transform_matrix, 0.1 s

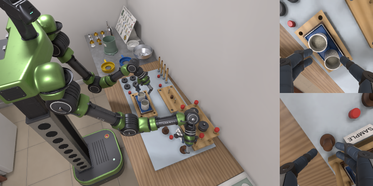R 616 -476 88, 0 0 -100, 46 89 0, 40, tips 0 -29 146, 12 28 146, -12 29 147. L 533 -23 174, 0 1 -100, 71 -71 -1, 60, tips 0 39 145, 12 -38 147, -12 -38 146. Base. Camera 230 -763 1085, 22 61 -76, 92 -38 -4
right matrix: -0.887 0.462 0.000 0.616 0.462 0.887 -0.001 -0.476 -0.001 -0.001 -1.000 0.088; gripper: 0.040; thumb: 0.000 -0.029 0.146; index: 0.012 0.028 0.146; middle: -0.012 0.029 0.147
left matrix: 0.705 0.709 -0.004 0.533 0.709 -0.705 0.005 -0.023 0.001 -0.007 -1.000 0.174; gripper: 0.060; thumb: 0.000 0.039 0.145; index: 0.012 -0.038 0.147; middle: -0.012 -0.038 0.146
base: 0.000 0.000 0.000

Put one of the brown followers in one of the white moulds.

right matrix: -0.887 0.462 -0.001 0.617 0.462 0.887 0.001 -0.476 0.002 0.001 -1.000 0.087; thumb: 0.000 -0.029 0.145; index: 0.012 0.027 0.146; middle: -0.012 0.028 0.147
left matrix: 0.627 0.779 -0.006 0.547 0.779 -0.627 0.006 0.041 0.001 -0.008 -1.000 0.193; gripper: 0.061; middle: -0.012 -0.038 0.147
